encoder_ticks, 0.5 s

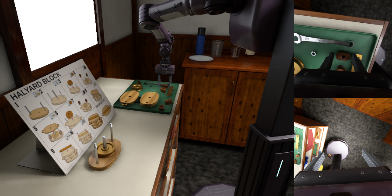R joints 137 35 -123 108 -76 35 157, 457 -166 1242, 0 0 -100, 0 -100 0, 110. L joints 71 45 -100 76 -64 -8 98, 504 284 888, 0 0 -100, -39 -92 0, 52. Torso joints 878. Base. Camera -689 613 1371, 89 -16 -42, -18 -98 0
3611,2441,654,3279,1186,2443,3834,110,2854,2556,909,2915,1325,1961,3160,52,878,0,0,2048

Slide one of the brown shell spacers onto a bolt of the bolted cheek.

3611,2441,654,3279,1186,2443,3834,110,2853,2561,911,2922,1328,1958,3160,31,878,0,0,2048
